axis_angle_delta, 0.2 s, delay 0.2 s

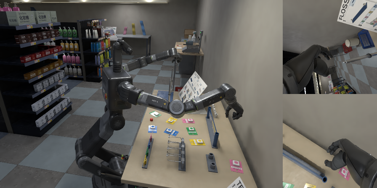R 619 -518 209, -3 27 -96, 90 -41 -14, 27, tips 15 26 124, 24 68 125, 6 68 125, -10 40 66, -21 39 59. L 679 341 357, 3 81 -59, -100 1 -3, 34, tips 15 -22 124, 24 -71 125, 7 -71 126, -10 -40 66, -22 -39 59. Base. Camera -287 -1330 827, 31 86 -40, 94 -34 1

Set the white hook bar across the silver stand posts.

right position: 0.5 0.8 0.1; rotation: -0.86 0.45 0.23 0.5; gripper: 2.7; thumb: 0.0 0.0 0.0; index: 0.0 0.0 0.0; middle: 0.0 0.0 0.0; ring: 0.0 0.0 0.0; little: 0.0 0.0 -0.1
left position: 0.5 0.9 -0.6; rotation: -0.87 0.48 0.12 0.5; gripper: 3.4; thumb: 0.0 0.0 0.0; index: 0.0 0.1 0.0; ring: 0.0 0.0 0.0; little: 0.0 0.0 -0.1
base: 4.7 7.5 6.6
